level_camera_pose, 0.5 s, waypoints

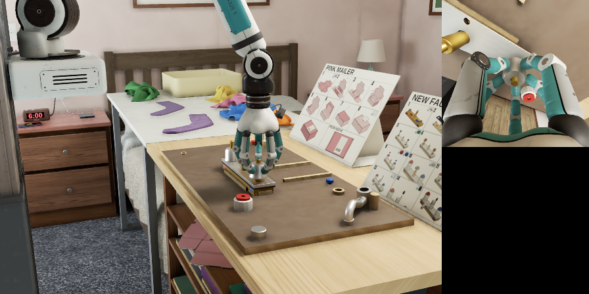R 84 371 1199, 0 100 0, -9 0 -100, 36, tips 0 -28 146, 25 -8 146, 15 20 147, -15 21 147, -26 -8 146. Base. Camera 457, -1 26 97, 100 2 0
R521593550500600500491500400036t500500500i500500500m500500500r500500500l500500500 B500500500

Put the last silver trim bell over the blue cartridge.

R521596549500600500491500400022t500506498i493502497m495493496r505493497l507502497
